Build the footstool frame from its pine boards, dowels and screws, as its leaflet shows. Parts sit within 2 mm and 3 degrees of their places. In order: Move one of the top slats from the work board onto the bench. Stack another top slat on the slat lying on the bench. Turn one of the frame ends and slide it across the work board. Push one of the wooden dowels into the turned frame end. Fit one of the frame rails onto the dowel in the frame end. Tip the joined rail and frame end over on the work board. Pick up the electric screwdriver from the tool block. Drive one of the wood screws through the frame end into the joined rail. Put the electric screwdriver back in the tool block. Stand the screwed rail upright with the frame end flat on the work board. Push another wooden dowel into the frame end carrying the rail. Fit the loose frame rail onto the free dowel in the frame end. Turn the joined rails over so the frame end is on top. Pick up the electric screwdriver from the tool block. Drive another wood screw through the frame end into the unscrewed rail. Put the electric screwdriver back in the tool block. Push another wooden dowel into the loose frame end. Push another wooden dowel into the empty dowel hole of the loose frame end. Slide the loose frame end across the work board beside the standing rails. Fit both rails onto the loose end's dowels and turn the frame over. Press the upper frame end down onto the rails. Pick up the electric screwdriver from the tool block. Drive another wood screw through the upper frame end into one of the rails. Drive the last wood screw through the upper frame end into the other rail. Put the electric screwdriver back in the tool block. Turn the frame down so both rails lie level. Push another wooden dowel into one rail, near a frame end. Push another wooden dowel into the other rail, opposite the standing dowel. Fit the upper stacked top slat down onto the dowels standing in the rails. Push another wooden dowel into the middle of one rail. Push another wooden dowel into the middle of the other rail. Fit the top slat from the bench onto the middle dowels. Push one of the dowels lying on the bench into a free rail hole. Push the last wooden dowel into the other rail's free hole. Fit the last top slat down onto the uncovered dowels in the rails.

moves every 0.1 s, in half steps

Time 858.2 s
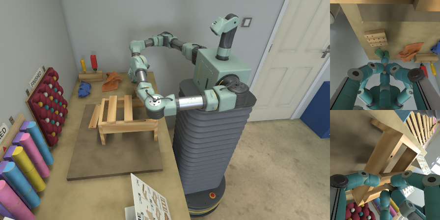C539 R467663519512570429512428432022t500482633i516509633m482510633e512622608 L467656516488576564421532447003t500509646i509495647m493496646e501631416

R498504524m502499500
R497506532
R497508538
R495508539
R497506535
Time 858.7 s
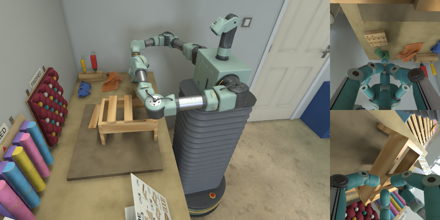C539 R466665527512569429512428432021t500482633i516509633m484509633e515622610 L467656516488576564421532447003t500509646i509495647m493496646e501631416

R498504524
hold
Li489507493
hold
hold
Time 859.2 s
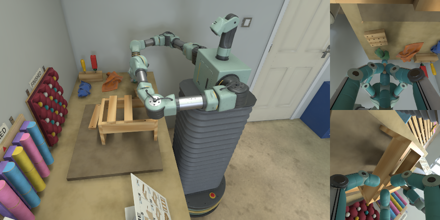C539 R465666530512569429512428432021t500482633i516509633m484509633e516622611 L467656516488576564421532447003t500509646i509495647m493496646e501631415

R504500499506502498500 L508494484493500498500
R506504501516506495500 L511490466485502497500
R511518507528510491500 L520486431475502497500
R518532514540514489500 L526484404469500496500
R530554525549518488500 L534482375465500494500
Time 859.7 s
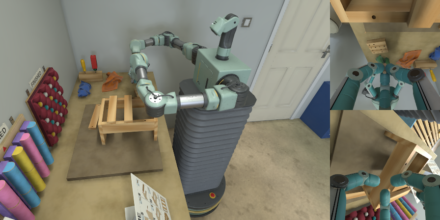C539 R466669532513578439505438422021t500482633i516509633m484509633e515621610 L470655506490583555422527444003t500509646i509495647m493496646e501624410

R540570532555522490500 L539482361464500493500t500491496i489508493m510506494
R549586540558528493500 L543486353461500492500t500490495i487509492m512507493
R557594547558530496500 L542492351461500492500t500489494i486509491m513508492
R564600549552532498500 L542498351461500492500t500488493i485509490m514508491
R566602550547534502500 L540508353461502492500
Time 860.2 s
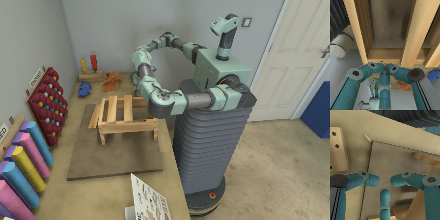C539 R476688542509596474484475404021t500482633i516509633m484509633e516622611 L478653474494595529423514438002t500509646i509496647m493496646e508609392

R568602546539534505500 L540522360461502492500
R566600540535534509500 L538536372461502492500
R556594533526530508500e500522497 L530550401467500493500
R543586522521524507500 L518558432475500494500
R523568513514516505500 L510560464485500497500t500490495i487508492m511507493
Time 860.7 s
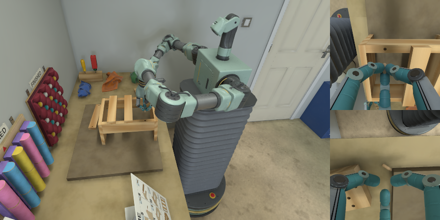C539 R489711551501600497462497408021t500482633i516509633m484509633e518627612 L485662447500600504423502436002t500509646i509496647m493496646e514604381

R511550504 L505552484t500492496i489507493m509505494
R503526500 L505532496
hold
L504500499
L504498499
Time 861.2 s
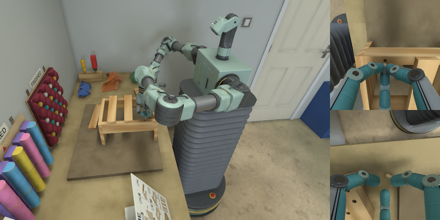C539 R490718552500600500459500409021t500482633i516509633m484509633e516630610 L485669446500600500423500436003t500509646i509496647m493496646e514607381

hold
hold
L500502497
L500504497498500501500
L500508497
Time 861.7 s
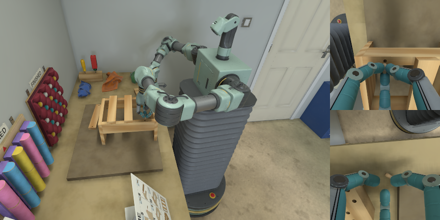C539 R490718552500600500459500409021t500482633i516509633m484509633e516630610 L485669445500600500423500436003t500509646i509496647m493496646e514607381

L503510498
L503514498
L503516498
L502516499
L502514499
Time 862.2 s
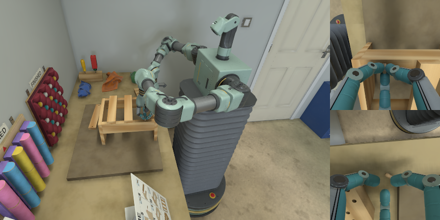C539 R490718552500600500459500409021t500482633i516509633m484509633e516630610 L485672445500600500423499436003t500509646i509496647m493496646e513609381

L503510498
Lt500491496i488507493m510506495
L503504498t500490495i487508492m511507494
Lt500489494i486509491m513508492
Li485509490
L503502498t500491495i488507493m510506494
L503500498t500497499i496503498m503502498
L503496498t500501500i501500500m499500500
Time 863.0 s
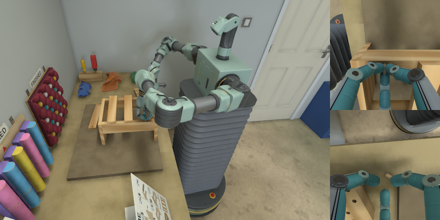C539 R490718552500600500459500409021t500482633i516509633m484509633e516630610 L485674445499600500423499436003t500509647i510495647m492495646e513610381

L503486498t500502500i502499500m498499500
L503474498t500504500i503498500m497498500
L506466501t500504500i503498500m497498500
L508468504t500506500i504497500m495497500
L516478511t500504500
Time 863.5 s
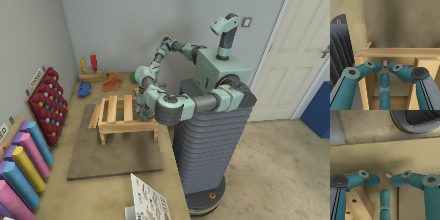C539 R490718552500600500459500409021t500482633i516509633m484509633e516630610 L486669446500600500423499436014t500515647i514493647m488493646e513607381

L521490514
L520496512
L513500507
L507504502
L504512499
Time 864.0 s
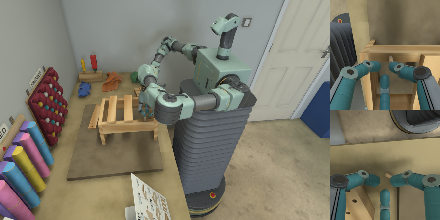C539 R490718552500600500459500409021t500482633i516509633m484509633e516630610 L488669448500600500423499436018t500517647i515491647m486491646e513607382

L503518498
L502524496
L502526496
L502532496
L503536498t500503502
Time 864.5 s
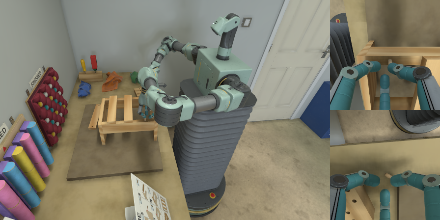C539 R490718552500600500459500409021t500482633i516509633m484509633e516630610 L488672447498600499423498436016t500514644i515491647m486491646e513609382

L505542496
L505546496t500505504
L506548498t500507505
L509546498t500509506
Lt500511507
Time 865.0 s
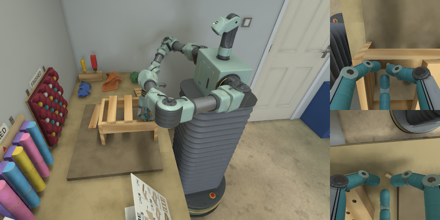C539 R490718552500600500459500409021t500482633i516509633m484509633e516630610 L487675447497600499423497436014t500510642i515491647m486491646e513611382

L510538500t500513508
Lt500515508
Lt500516509
L510534500t500518509
L510520503t500519510
L511504504t500520510
R500502497 L511486504t500520509
R500506497 L506468505505500496500t500519507
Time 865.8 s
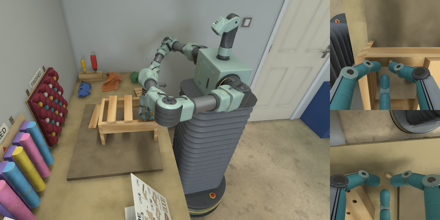C539 R490718552500600500459500409021t500482633i516509633m484509633e516630610 L488674448498600499423498436020t500520649i515491647m486491646e512610382

R502510496500502500500 L499448511509500498500t500510503
R503512498 L496428524517500502500t500491496
R506512498 L488424553525500503500t500486495
R504514499500502500500 L479428580532500505500t500488495
R503514498500504500500 L468438609538500506500
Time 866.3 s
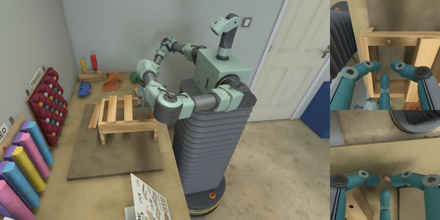C539 R490721551500600500458500409021t500482633i516509633m484509633e516632610 L486660456498599512423506436019t500519648i515491647m486491646e512606384

R500514500 L462450621542500508500
R502514499 L458462629543500507500
R502512499 L459472630545500508500
R503510498 L461478632545500508500
R503508498 L461484629545498508500
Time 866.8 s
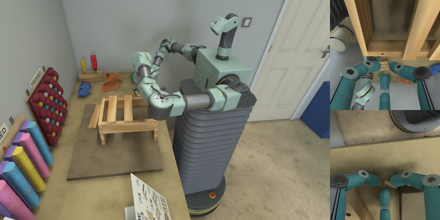C539 R490724552500600500457500410021t500482633i516509633m484509633e515633609 L476652485493590543422522441018t500517647i515491647m485491646e505615396

R503508498 L464488619543498507500
R503506498 L468492606541500507500
R502504499 L477494578533500507500
L484496551526500508500
L493496523516498505500
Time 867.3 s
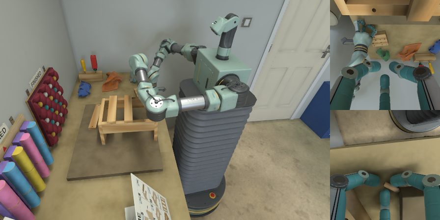C539 R490726551500600500457500410021t500482633i516509633m484509633e514634608 L469650508489575566421533448018t500517647i515491647m485491646e502628408

L501498507
hold
hold
R503498500
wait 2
L503498498
hold
R502500499
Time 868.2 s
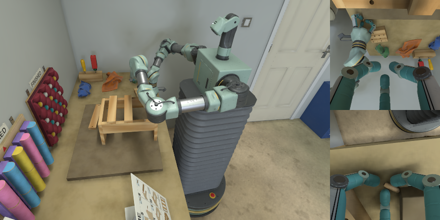C539 R490726551500600500457500410020t500482633i516509633m484509633e514634608 L468650509488572568421534449018t500517647i515491647m485491646e503630408

hold
hold
R503498498
Ri499499500
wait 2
Rt500505500i496498500m504498500
Ri496498500
Ri496498500m504498500
Rt500504500i496498500m504497500
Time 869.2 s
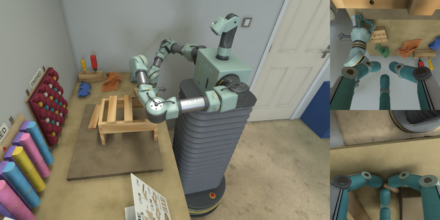C539 R490726551500600500457500410012t500486632i512507632m488507632e514634608 L468650509488572568421534449018t500517647i515491647m485491646e503630408

Rt500504500i496498500m504498500
Rt500504500i496498500m504498500
Rt500504500i501500500m500501500
Rt500505500i501500500m500501500
Rt500501499i497498498m503498498
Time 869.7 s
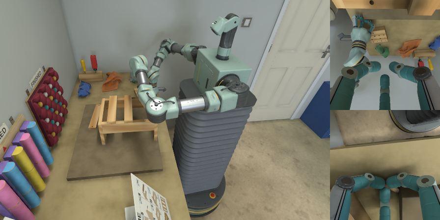C539 R490726551500600500457500410005t500492633i510506633m490506633e514634608 L468650509488572568421534449018t500517647i515491647m485491646e503630408

Rt500502498i493497496m506496496
Rm507496496
R502498499t500502498
hold
Rm506498497
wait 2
R502500499
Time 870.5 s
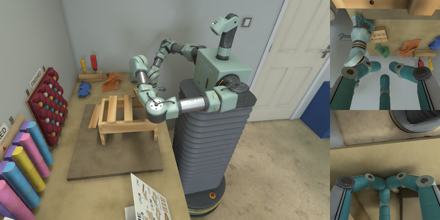C539 R490726551500600500457500410003t500492632i509504632m491504632e514634608 L468650509488572568421534449018t500517647i515491647m485491646e503630408

hold
Ri494499497
R502498499m506499497
hold
hold
R504494502
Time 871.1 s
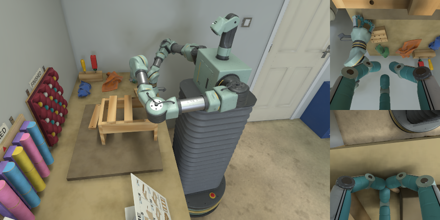C539 R490726551500600500457500410003t500492632i509504632m491505632e514634608 L468650509488572568421534449018t500517647i515491647m485491646e503630408

R505490504
R506482505t500500499i494500497m505499497
R506478505
R506474505
R505472504t500501500i494499496m506499496
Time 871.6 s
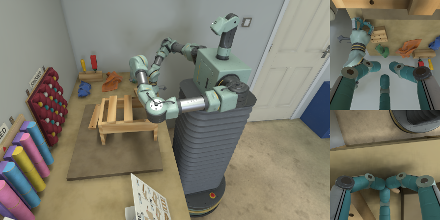C539 R491723553500600500457500410003t500492631i509505632m491505632e516633610 L468650509488572568421534449018t500517647i515491647m485491646e503630408

R504470502i493499496
R503472500
R503480500
hold
hold
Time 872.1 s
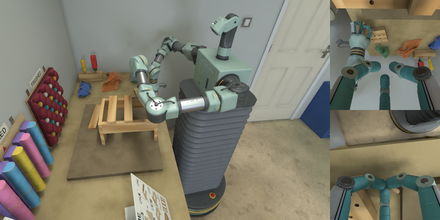C539 R491719553500600500457500410003t500492631i509505632m491505632e518631611 L468650509488572568421534449018t500517647i515491647m485491646e503630408

hold
R497486492494494499500
R491472485486488498500
R481450472478480497500
R475432461473478498500
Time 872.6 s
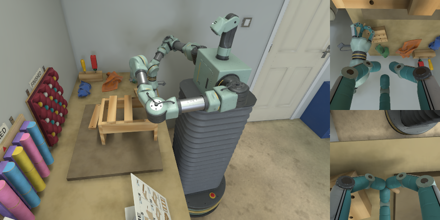C539 R489714550502600491464492407003t500492631i509505632m491505632e519629612 L468650509488572568421534449018t500517647i515491647m485491646e503630408

R469420453470476498500
R466414450470476500500
R465412449470476500500
R465412449471476502500
R465414449471476502500t500500501
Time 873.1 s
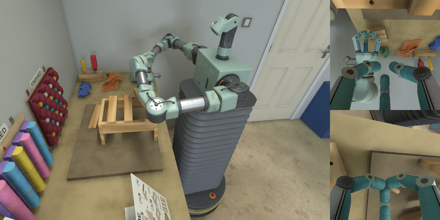C539 R481695539505595470481471406003t500492631i509505632m491505632e519625612 L468650509488572568421534449018t500517647i515491647m485491646e503630408

R465414449470478503500
R466416450471478505500
R466414450471478505500e473482485
R466414450471478505500e472482484
R465414449469480506500m507499496e470486480
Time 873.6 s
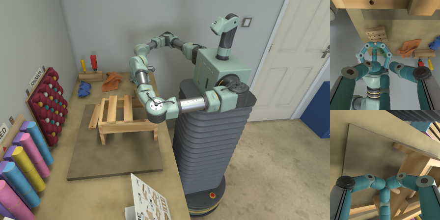C539 R473679529509588453496453412003t500492632i509505632m491505632e514622610 L468650509488572568421534449018t500517647i515491647m485491646e503630408

R466418450469480509500
R469422453467480510500
R477438464472482509500
R486458475478486507500
R495478486486492505500
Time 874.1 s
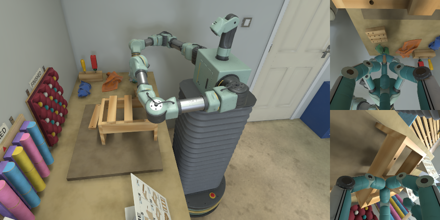C539 R467663519512575435513434426003t500492632i509505632m491505632e510621607 L468650509488572568421534449018t500517647i515491647m485491646e503630408

hold
hold
Rt500500499
Ri493500496
hold
Rt500502498i494497496m505497496
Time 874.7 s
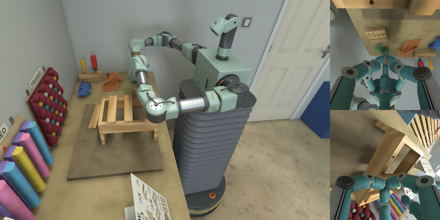C539 R466662519512574434514433427003t500492632i509505632m491505632e510621607 L468650509488572568421534449018t500517647i515491647m485491646e503630408

R504498499
hold
Rm506498497
R503498498
hold
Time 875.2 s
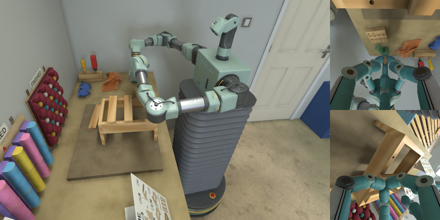C539 R466662519512574434514433427002t500492631i509504632m491504632e510621607 L468650509488572568421534449018t500517647i515491647m485491646e503630408

hold
L500512510499502498500
Ri494499496m506499496 L497524522498504497500
L496532531
R504498499 L498528530
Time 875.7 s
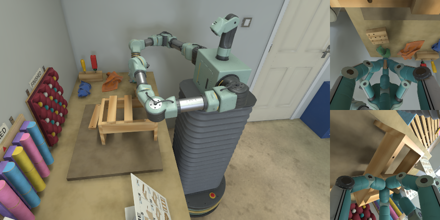C539 R466663519512574434514433427003t500492631i509504632m491504632e510621607 L467655513490573567421535450018t500517647i515491647m485491646e502631412

L501518517
hold
hold
R503496498
hold
